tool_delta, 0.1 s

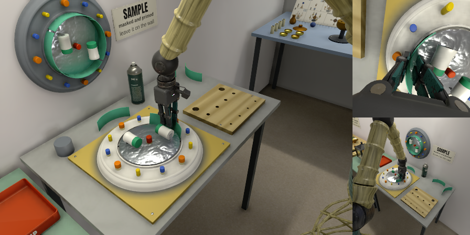R -45 623 838, 1 100 -1, -63 0 -78, 18. Base. Camera 691, -2 59 81, 100 3 0

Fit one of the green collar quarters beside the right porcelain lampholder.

R500500499500500500482 B500500500
